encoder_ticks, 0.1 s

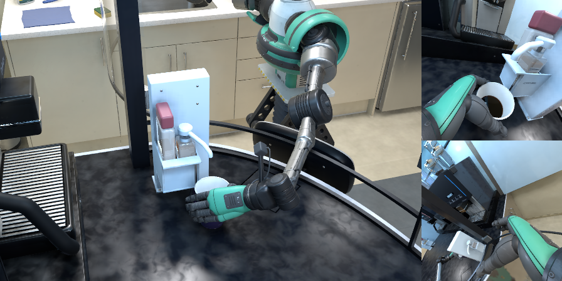R joints 83 42 -31 105 -89 77 -88, 437 -51 459, -8 93 -36, 98 2 -18, 96, tips 15 -12 123, 21 106 124, 4 106 125, -13 107 122, -28 104 102. L joints 57 60 -4 21 91 -94 -27, 459 591 84, 6 -77 -64, -100 -8 1, 96, tips 15 12 123, 21 -105 124, 4 -106 125, -13 -107 122, -28 -105 102. Torso joints 398. Camera 722 1474 902, -23 -78 -58, -96 27 1
2995,2522,1692,3246,1031,2922,1050,96,15,-12,123,21,106,124,4,106,125,-13,107,122,-28,104,102,2700,2725,2001,2286,3086,981,1742,96,15,12,123,21,-105,124,4,-106,125,-13,-107,122,-28,-105,102,398

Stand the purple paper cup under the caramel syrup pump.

2995,2522,1692,3246,1031,2922,1050,96,15,-12,123,21,106,124,4,106,125,-13,107,122,-28,104,102,2698,2726,2002,2288,3087,981,1743,96,15,12,123,21,-109,123,4,-106,126,-13,-107,122,-28,-105,102,398
